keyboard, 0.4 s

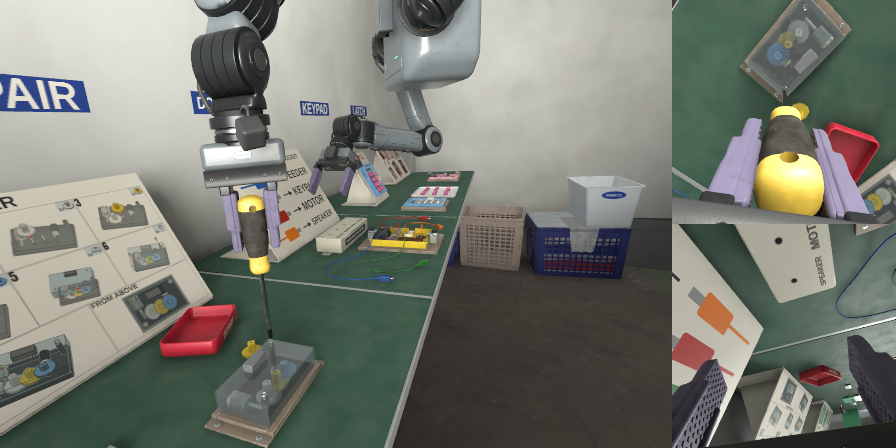R -35 160 993, -33 79 -52, 85 0 -53, 94. L -112 128 441, 0 100 0, -99 1 -16, 36. Base. Camera 320, -2 25 97, 100 7 0

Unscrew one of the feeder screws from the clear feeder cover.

L> e50 x36
